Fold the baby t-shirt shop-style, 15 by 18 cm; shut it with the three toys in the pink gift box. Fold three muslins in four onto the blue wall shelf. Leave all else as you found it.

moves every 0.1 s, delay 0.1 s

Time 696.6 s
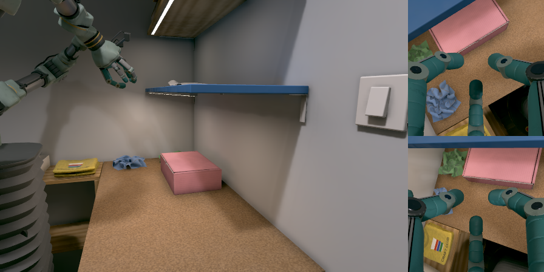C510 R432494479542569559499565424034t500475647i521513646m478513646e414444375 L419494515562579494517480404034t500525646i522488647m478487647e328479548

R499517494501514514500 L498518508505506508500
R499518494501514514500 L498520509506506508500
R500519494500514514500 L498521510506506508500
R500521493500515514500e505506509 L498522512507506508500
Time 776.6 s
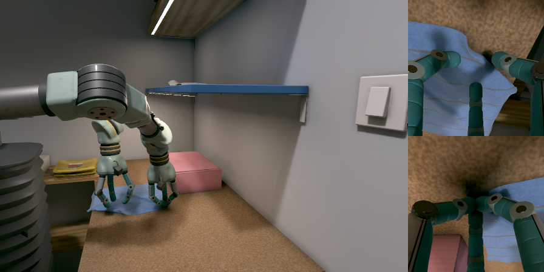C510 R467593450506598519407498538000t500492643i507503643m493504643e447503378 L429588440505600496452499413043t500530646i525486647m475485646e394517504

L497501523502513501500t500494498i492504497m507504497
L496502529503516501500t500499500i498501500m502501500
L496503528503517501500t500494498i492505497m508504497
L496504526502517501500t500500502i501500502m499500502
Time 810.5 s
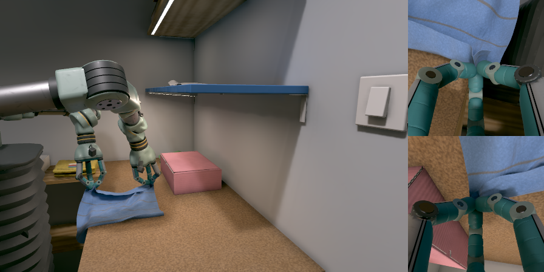C510 R449585477514594532408501538000t500492643i507503643m493504643e443499393 L402585462516597479454488412000t500510643i505496642m494496643e367521538

R496501508 L496502508
L498500503
R499499501
hold
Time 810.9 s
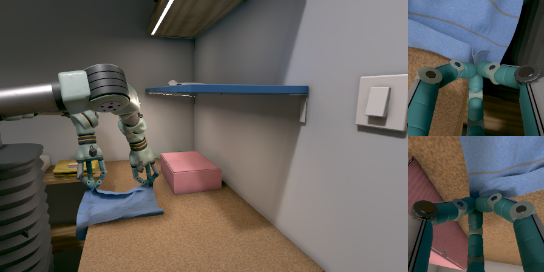C510 R448586480514594532408501538000t500492643i507503643m493504643e442501397 L401586466516597479454488412000t500510643i505496642m494496643e363522541

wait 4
R500498497 L500498498
hold
hold
hold
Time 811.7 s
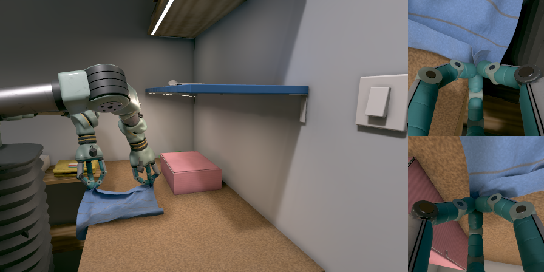C510 R448586480514594532408501538000t500492643i507503643m493504643e442501397 L401586465516597479454488412000t500510643i505496642m494496643e363522541

hold
R498499501 L499499501
R497499504 L498499504
R496499509 L496500509
R495499514e494502517 L494500514
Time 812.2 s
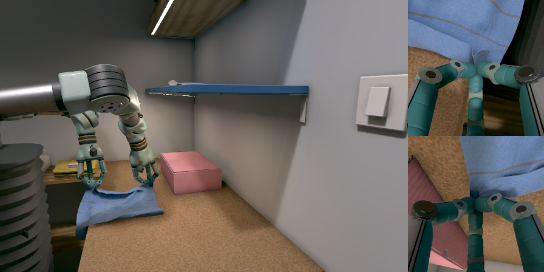C510 R448586481514594532408501538000t500492643i507503643m493504643e442501397 L401586466515597479454488412000t500510643i505496642m494496643e362522541

R493500517 L493500517
R492499518 L493499518
R493500518 L493499518
R493499518 L493500518
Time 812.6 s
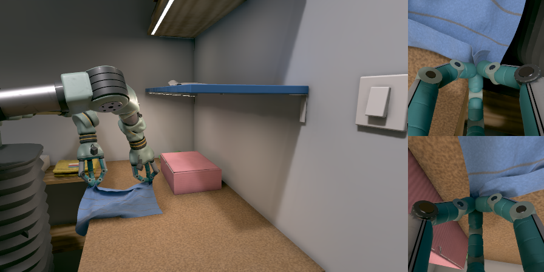C510 R445586488514594532407501538000t500492643i507503643m493504643e440501404 L399586473516597479454488412000t500510643i505496642m494496643e356521545

R493500518 L493500518
R493499518 L493500518501500501500
R493500518501500500500 L493499518502500501500
R493499518502499500500 L494499518503500501500
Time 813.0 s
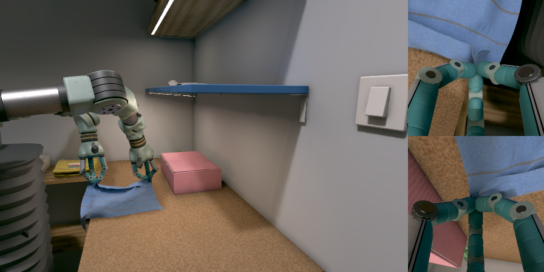C510 R443586495514594532408501538000t500492643i507503643m493504643e437503410 L396586481515597480454489412000t500510643i505496642m494496643e348521549

R494499516 L494499517504500501500
R494499515502500500500 L494499515504500501500
R495499511502500500500 L495499511503500501500
R496499508 L497499507502500500500
